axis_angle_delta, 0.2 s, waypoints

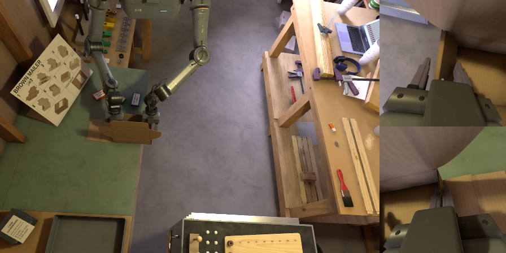R 620 -249 896, 66 -11 -74, -16 -99 0, 7. L 625 -46 903, 53 -8 -84, -15 -99 0, 52. Base. Camera 1219 -97 2238, -41 19 -89, 14 98 15

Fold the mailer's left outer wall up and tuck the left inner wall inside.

right position: -0.3 0.0 -1.2; rotation: -0.01 0.08 -1.00 0.5; gripper: 0.0
left position: 0.1 0.5 -1.1; rotation: 0.94 -0.33 0.11 3.2; gripper: 1.3
base: 0.0 0.0 0.0
